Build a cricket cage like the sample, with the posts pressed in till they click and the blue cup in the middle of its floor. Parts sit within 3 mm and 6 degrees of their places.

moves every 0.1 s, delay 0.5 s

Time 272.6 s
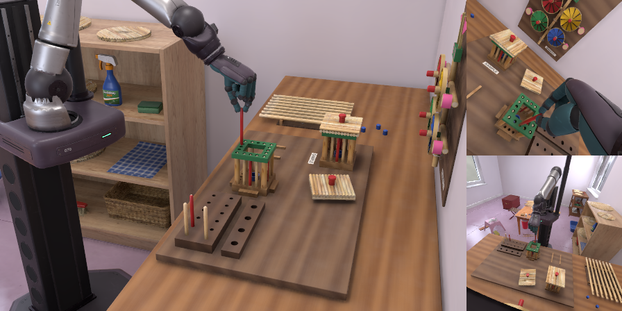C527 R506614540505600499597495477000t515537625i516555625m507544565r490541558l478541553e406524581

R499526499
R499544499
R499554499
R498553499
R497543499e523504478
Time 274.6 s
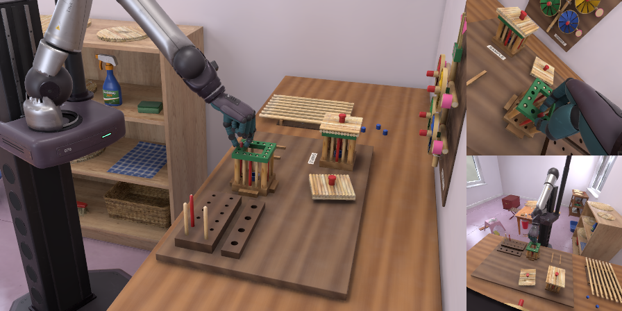C527 R505638540505600499597495478006t515532624i515561626m507545565r490542557l478541552e418527573

R476487453499507499500m499500502r500500502
R470492442499508499500m499500502l500500502
R468495437499509499500m500500502e491493472
R467497435500509499500m500500502e494495472
R467499435500509499500m500500502l501500501e497497473
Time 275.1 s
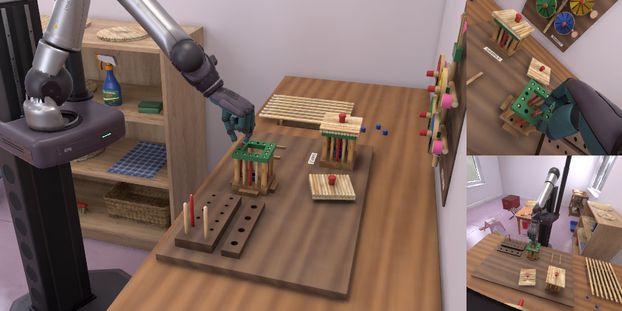C527 R504632537505600499597495476006t515532624i515562626m507544570r490540564l478540557e415526575

R467500435499509498500e502500476
R467501435499509498500l501499501
R467504435499509498500
R468507438499508499500
R473514449499507499500
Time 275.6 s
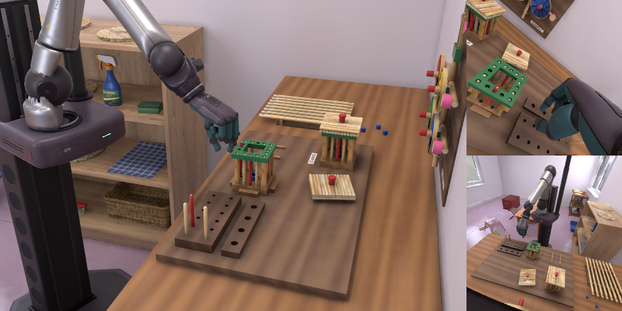C527 R493630515506600498594494466006t515532624i515562626m506543573r490540566l478540559e411524567

R480518462499506499500
R487516478
hold
R496504496500501500500
hold
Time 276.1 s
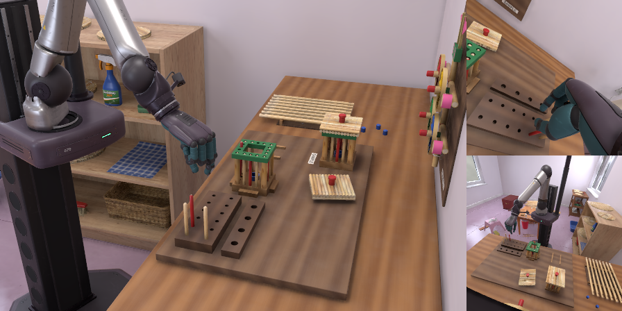C527 R481631490507600496589492455006t515532624i515562626m506543574r490540566l479539560e414524558

hold
R499499500
hold
R499500500
R498505500
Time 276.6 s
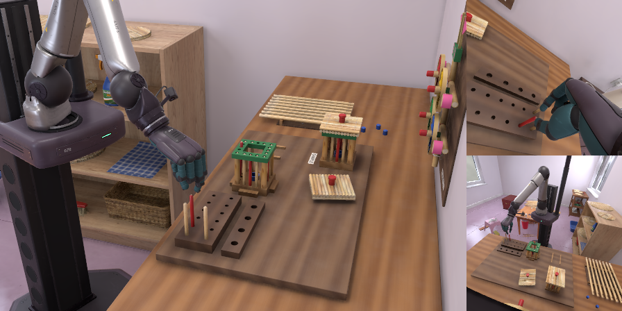C527 R478636483508600495587491452006t515532624i515562626m506543574r490540566l479539560e419527553

R498511500
R498515500
R499515501
R499511501
hold
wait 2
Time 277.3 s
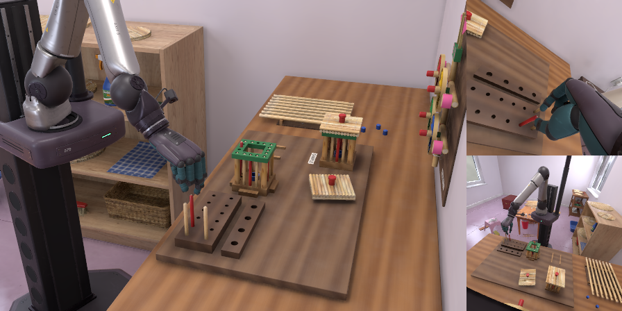C527 R477638483507600496587491451006t515532624i515562626m506543574r490540566l479539560e419527552

hold
Rt500505500i501494500
hold
Ri501493500
Rt500504500i501493499
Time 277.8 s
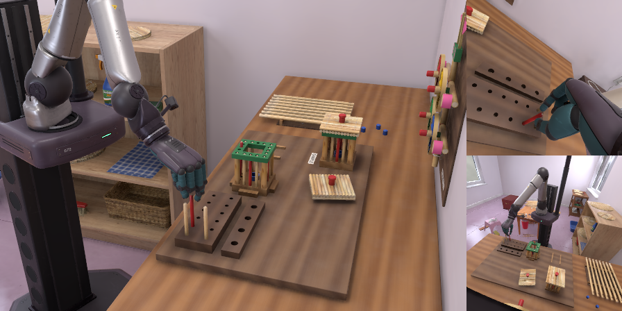C527 R477642483507600496587491451006t515532624i515562626m506543574r490540566l479539560e422529551

Rt500502500i500496499
Rt501507497i501494497m500500498r500500498l500500498
R499497500t501508497i501493497m500500497r500500497l500500497
R499485500t501509497i501492497m500500497r500500497
R499469501500499500500m500500497r500500497l501500497
R501450504500497499500m500500497r500500497
